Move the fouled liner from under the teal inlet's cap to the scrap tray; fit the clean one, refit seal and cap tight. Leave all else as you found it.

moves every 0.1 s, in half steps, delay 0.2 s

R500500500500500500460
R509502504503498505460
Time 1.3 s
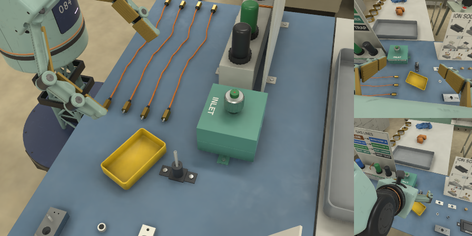C549 R470604363565573477461506408176e406429411

R525504508507494514460
R537506508510492521460
R539506509511492525460
R539506509509494525460
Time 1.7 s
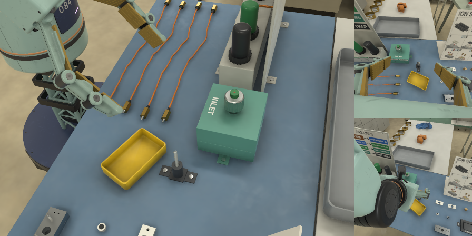C549 R474605364561577482463507407148e408428413

R539506509507496524460
R535504508503500521460
R534504506502502519467
R533504508501504515500
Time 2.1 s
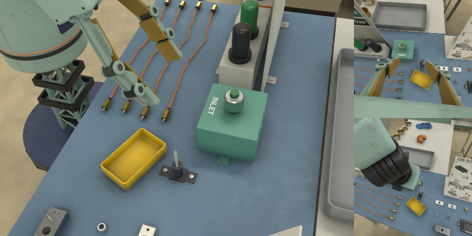C549 R482607366546588489466506406090e417426420

R533506508501504513500
R533504508504506511500
R533504508504506509500
R534504506506506508500
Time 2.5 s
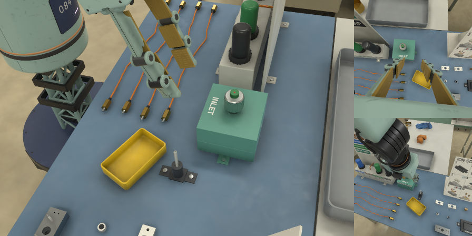C549 R490608368536593490463504407064e426426424

R533504508508506508500
R533506508508506508500
R533506510510504510500
R533506510509504514500
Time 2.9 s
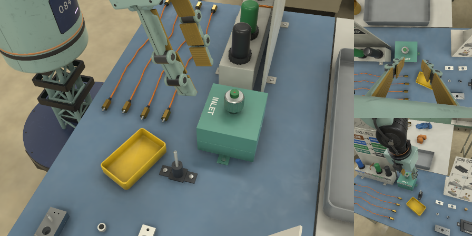C549 R497609370529595493459506409064e432428425

R535506508508506518500
R537510510507506522500
R535512508504504528500
R535518508502504525500
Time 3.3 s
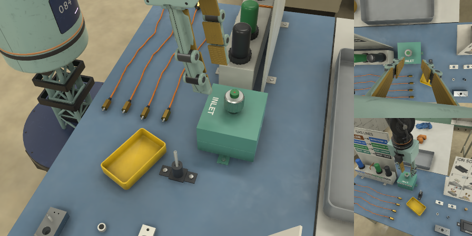C549 R505610372517599499454507411064e441432425

R541526507500502518500
R537532508500500510500
R527534506
R514524503
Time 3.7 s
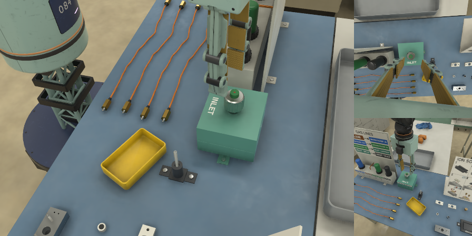C549 R513615373500600501452501412064e454440425

hold
R500500502498500498500
hold
hold
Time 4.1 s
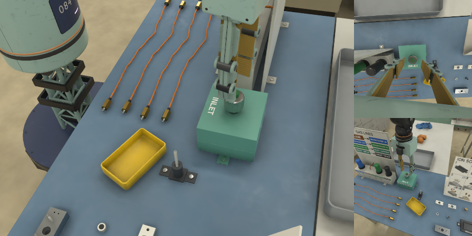C549 R516619374499600500452500412064e460444424

R500510500
R502522502
R502534502
R500540502
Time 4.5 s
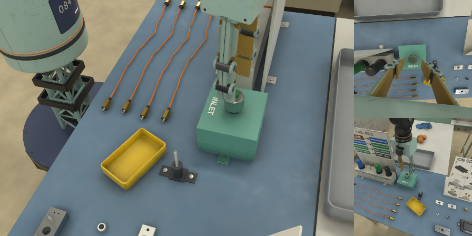C549 R516620374500600500452500412064e460444424

R500540500
R500536500
R500526500
R500518500
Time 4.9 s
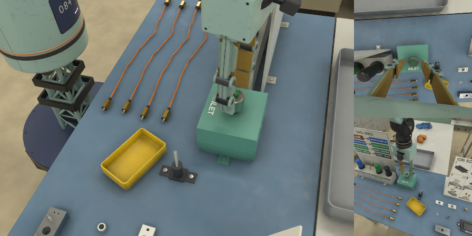C549 R516628375500600500452500412064e463449421

R500512500
hold
hold
R500498502500500500460
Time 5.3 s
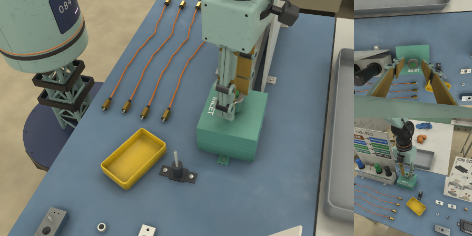C549 R516632375500600500452500412064e465451419

R500500500500500500460
R500500500500500500460
R500500500500500500460
R500500500500500500460
R500500500500500500462
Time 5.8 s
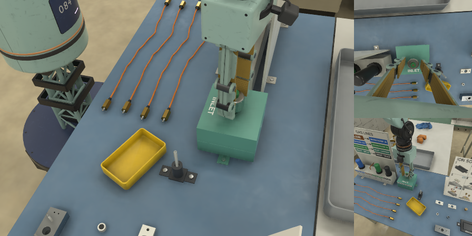C549 R516632375500600500452500412051e465451419

hold
hold
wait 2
R500500500500466500500
R500500500500430500500
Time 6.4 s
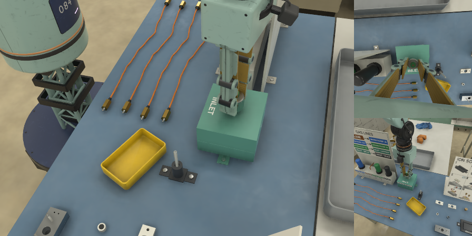C549 R516632375500600500452500412037e465451419

R502500500500418500500
R502500502500420500500
R502500502500420500500
R500500502500420500500
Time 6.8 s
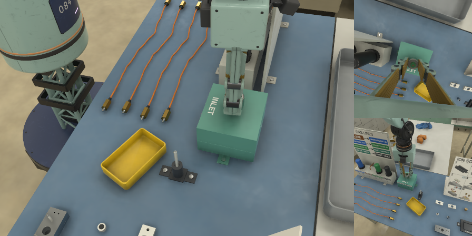C549 R516632375500600500492500400037e465451419

R500500502500420500500
R502500502500420500500
R502500502500420500500
R502500502502420500500
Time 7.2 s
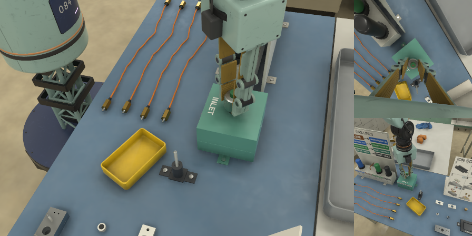C549 R516632374500600500552500414037e465451419

R499500504502420500500
R499500504500420500500
R499500504500422500500
R499500504502420500500
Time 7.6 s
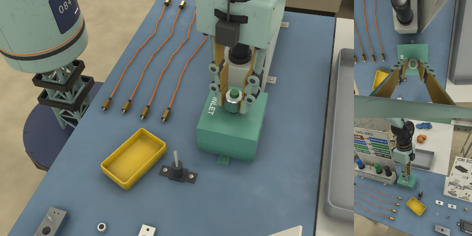C549 R516632374500600500589500454037e465451419

R499500504502420500500
R499500504502420500500
R499500504500420500500
R499500504500420500500
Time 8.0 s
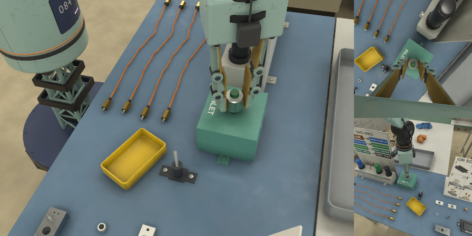C549 R516632374500600500598500522036e465451419

R499500504502420500500
R497500503502422502500
R497500503500420502500
R497500503500420500500
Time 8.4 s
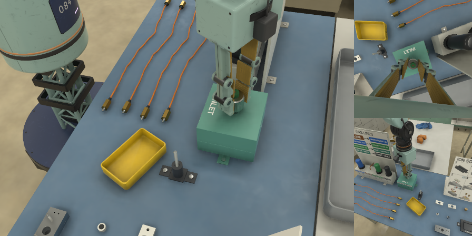C549 R516632374501600500566500575036e465451419

R497500503500420500500
R497500503500420502500
R498500502500420502500
R498500502500422502500
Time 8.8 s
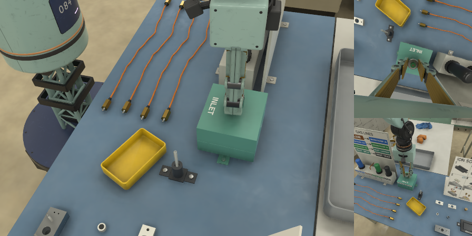C549 R516632375501600500510500599036e465451419

R498500502500422500500
R498500502500420500500
R498500502500420500500
R498500502500420502500
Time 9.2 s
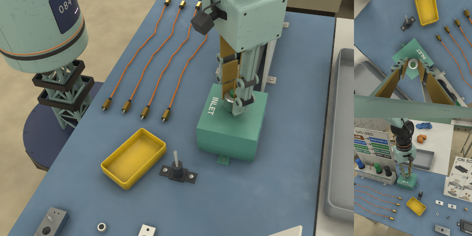C549 R516632375500600500458500591036e465451420

R498500502500420502500
R498500502500420500500
R498500500502420500500
R498500500502422500500
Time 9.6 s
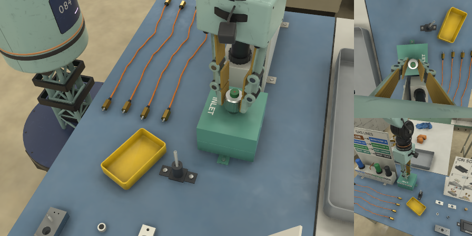C549 R516632375500600499409500541036e465451420

R498500500500422500500
R500500502498420500500
R500500500498420500500
R500500500500438500510
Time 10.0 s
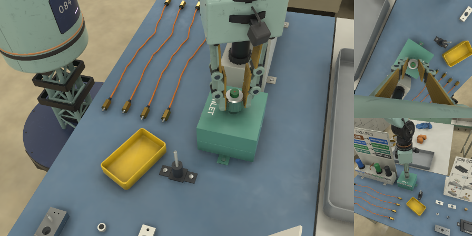C549 R516632375500600501401500489036e465451419

R500500500502472502500
hold
hold
hold
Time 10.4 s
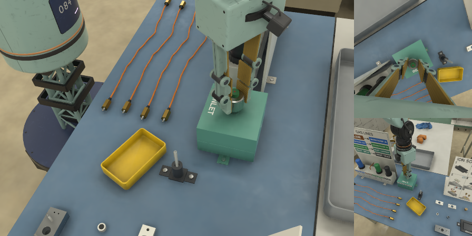C549 R516632375500600500420500441039e465451420

hold
R500500500500518500500
R500500500500552500500
R500500500500574500500
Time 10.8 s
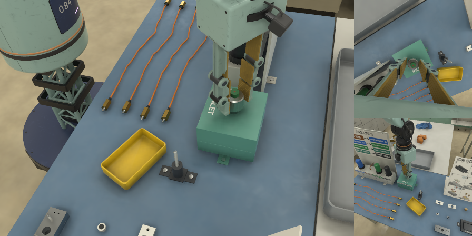C549 R516632375499600500418500442047e465451420

R500500500498580500500
R500500500498580500500
R500500500500580500500
R500500500500580500500
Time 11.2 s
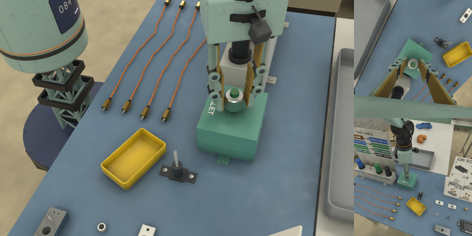C549 R516632375500600500400500495047e465451420

R500500500500580500500
R500500500500580500500
R500500500500580500500
R500500500500578500500
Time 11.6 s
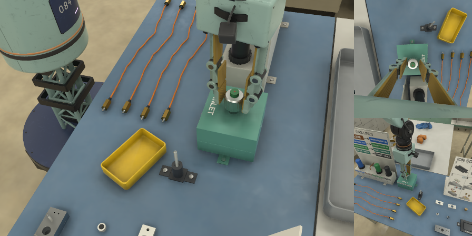C549 R516632375500600500412500547047e465451420

R500500500500578500500
R500500500500580500500
R500500500500580500500
R500500500500580500500
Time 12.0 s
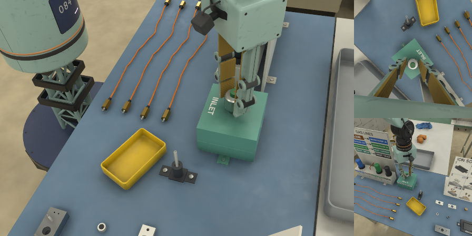C549 R516632375500600500463500593047e465451420

R500500500500580500500
R500500500500578500500
R500500500500578500500
R500500500500580500500
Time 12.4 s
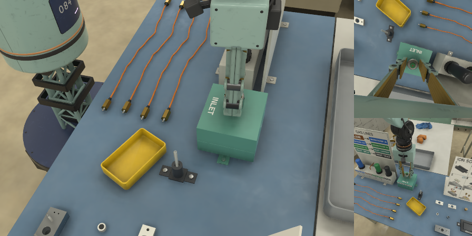C549 R516632375500600500517500599047e465451420

R500500500500580500500
R500500500500580500500
R500500500500580500500
R500500500500580500500
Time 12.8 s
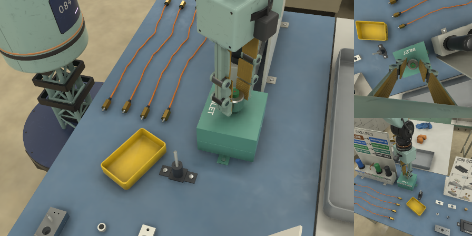C549 R516632375500600500576500565047e465451420

R500500500500578500500
R500500500500578500500
R500500500500580500500
R500500500500580500500
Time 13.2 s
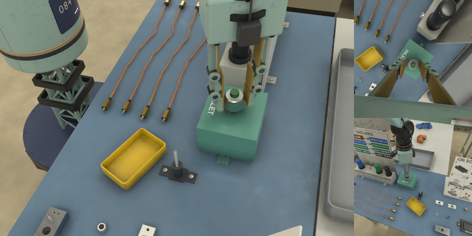C549 R516632375500600500600500508047e465451420

R500500500500578500500
R500500500500580500500
R500500500500580500500
R500500500500578500500
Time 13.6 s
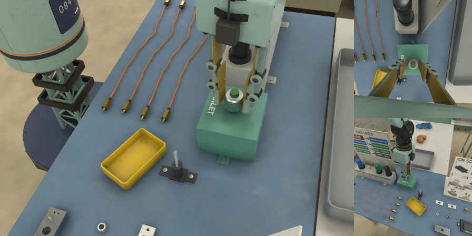C549 R516632375500600500586500448047e465451420

R500500500500578500500
R500500500500580500500
R500500500500580500500
R500500500500580500500
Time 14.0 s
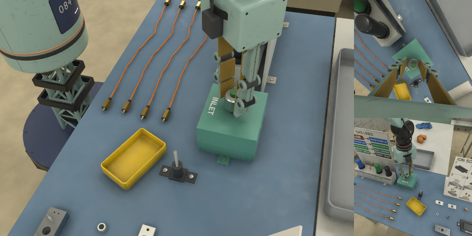C549 R516632375500600500540500408047e465451420

R500500500500578500500
R500500500500578500500
R500500500500574500500
R500500500500546500500
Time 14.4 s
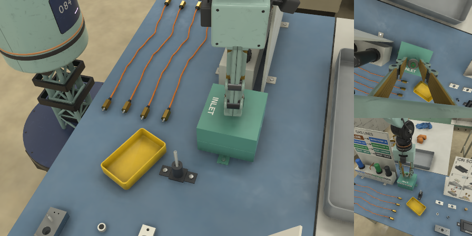C549 R516632375500600500479500402047e465451420

hold
hold
R500500500500498500460
R500500500500500500460
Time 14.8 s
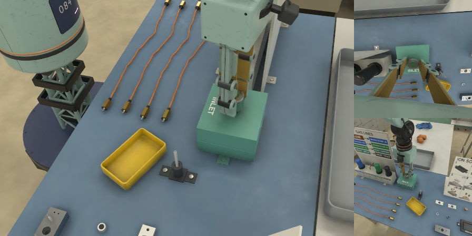C549 R516632375500600500452500412047e465451419

R500500500500500500460
R500500500500500500460
R500500502500500500490
R500500502500500500490
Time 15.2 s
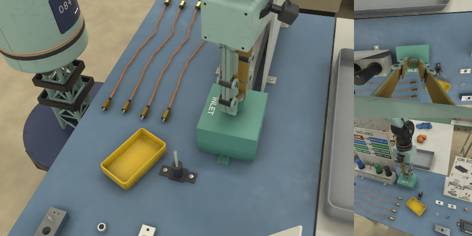C549 R516632375500600500452500412037e465451419

R500500502500500500490
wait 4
R500500502500464500500
R500500502500430500500
R500500502500420500500
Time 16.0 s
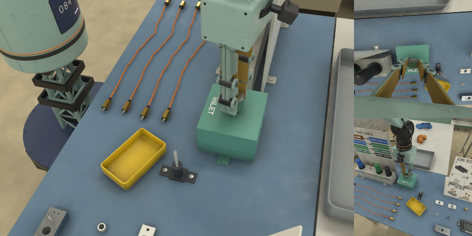C549 R516632375500600500455500411036e465451420

R500500502500420500500
R500500502500418500500
R500500502500418502500
R502500502500420502500
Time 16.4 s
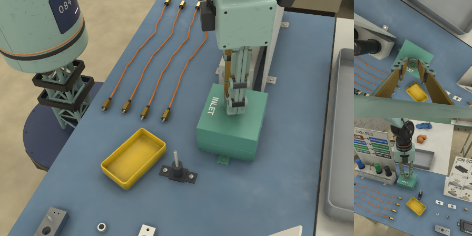C549 R516632375500600500515500401036e465451420

R502500502500418500500
R500500502500418498500
R500500502502420500500
R500500502500420500500
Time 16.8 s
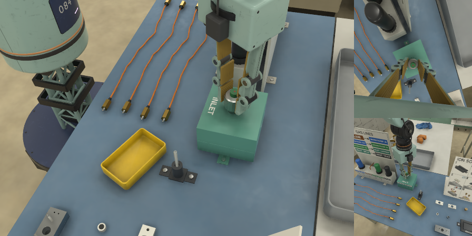C549 R516632374500600500570500429036e465451420

R499500504500418500500
R499500504500418500500
R499500504500420500500
R500500502500420500500
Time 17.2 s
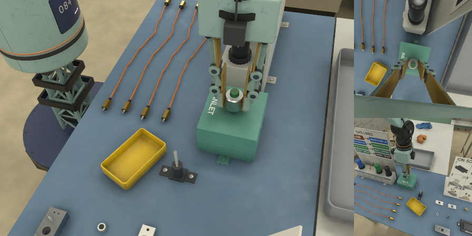C549 R516632374500600500599500483036e465451420

R499500504502418500500
R499500504500418500500
R499500504500420500500
R499500504502420502500
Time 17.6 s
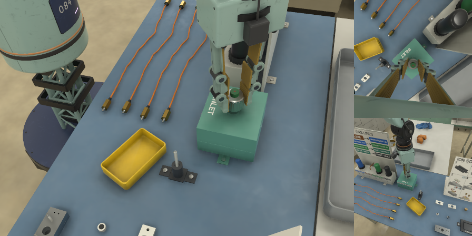C549 R516632374500600500590500544036e465451420

R500500502502420502500
R498500502500420500500
R497500503500418500500
R499500504500418502500
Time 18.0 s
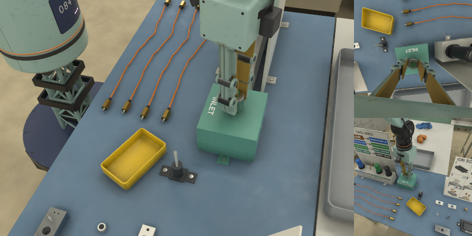C549 R516632374500600500548500588036e465451420

R500500502500420502500
R498500502500420502500
R498500502500418502500
R498500502500418502500
